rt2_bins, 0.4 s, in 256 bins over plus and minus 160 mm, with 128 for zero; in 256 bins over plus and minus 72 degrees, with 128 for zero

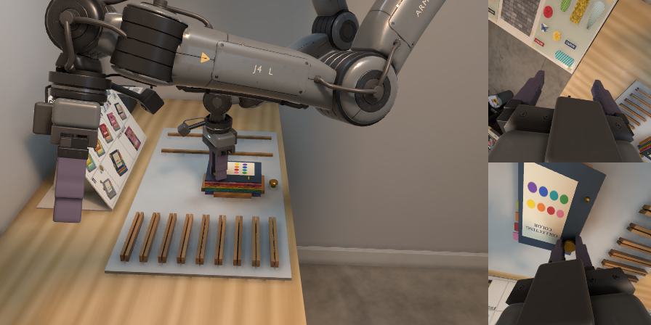R 247 -187 892, 0 0 -100, -4 100 0, 24. L 635 266 1178, 25 28 -93, -12 -94 -31, 94. Base. Camera 657 779 1496, -39 -78 -48, -90 43 4

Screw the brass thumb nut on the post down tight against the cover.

0 128 128 128 128 128 135 161 128 128 128 128 128 128 0 128 128 128
